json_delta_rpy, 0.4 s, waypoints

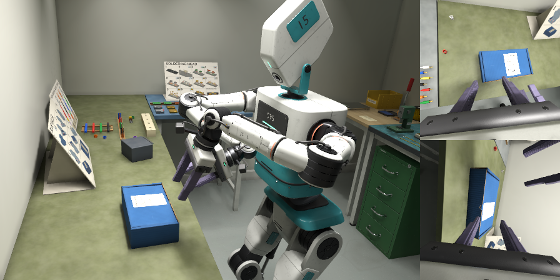R 445 -36 954, 91 -5 -41, 41 -3 91, 60. L 511 124 1021, 30 -26 -92, -6 -96 26, 70. Base. Camera 812 1060 1564, -36 -86 -36, -93 36 6

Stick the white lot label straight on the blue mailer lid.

{"done": true}
